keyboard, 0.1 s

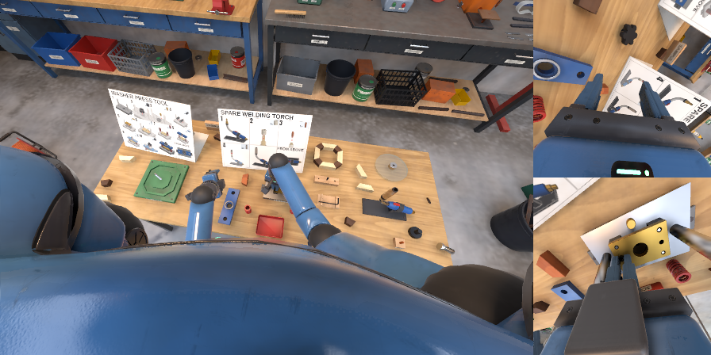R 44 861 369, 0 100 0, 92 0 -38, 9. L -213 786 371, -2 77 64, -19 -63 75, 65. Base. Camera 923, 0 90 44, 100 0 0

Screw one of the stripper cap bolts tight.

R> z15
